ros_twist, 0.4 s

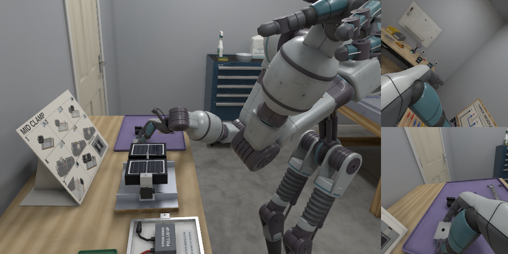R 688 -340 25, 67 -17 -72, -25 -97 0, 27, tips 21 25 153, 22 90 155, 9 54 85. L 637 527 579, 97 7 -24, 7 -100 -1, 119, tips 21 14 152, 30 -130 154, 6 -130 154. Base. Camera 941 859 612, -36 -85 -39, -93 38 3

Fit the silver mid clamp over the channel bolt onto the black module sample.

right_twist: {linear: {x: 0.002, y: 0.020, z: 0.055}, angular: {x: 0.00, y: 0.00, z: 0.20}}
right_gripper: {position: 0.012}
right_thumb: {thumb_x: 0.000, thumb_y: 0.000, thumb_z: 0.000}
right_index: {index_x: 0.000, index_y: 0.000, index_z: 0.000}
right_middle: {middle_x: 0.000, middle_y: 0.000, middle_z: -0.008}
left_twist: {linear: {x: 0.000, y: 0.000, z: 0.000}, angular: {x: 0.00, y: 0.00, z: 0.00}}
left_gripper: {position: 0.119}
left_thumb: {thumb_x: 0.000, thumb_y: 0.000, thumb_z: 0.000}
left_index: {index_x: 0.000, index_y: 0.000, index_z: 0.000}
left_middle: {middle_x: 0.000, middle_y: 0.000, middle_z: 0.000}
cmd_vel: {linear: {x: 0.000, y: 0.000}, angular: {z: 0.000}}
